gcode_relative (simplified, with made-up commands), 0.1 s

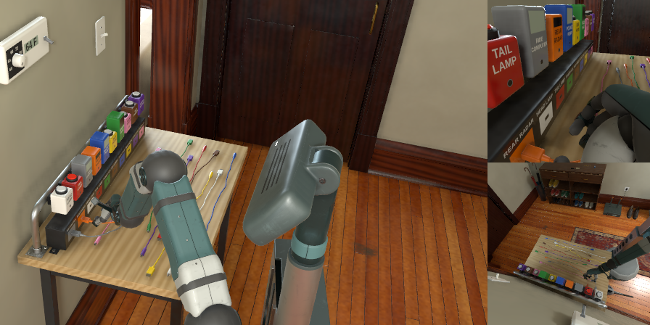R 439 -580 61, 64 -16 -75, -20 -98 4, 18, tips 17 24 106, 17 70 108, 6 44 75. Base. Camera 95 799 1216, -4 -83 -55, -99 -2 11

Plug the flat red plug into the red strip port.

G91 G1 X-16.5 Y1.9 Z2.7 A-2.3 B5.6 C2.9 S17.7
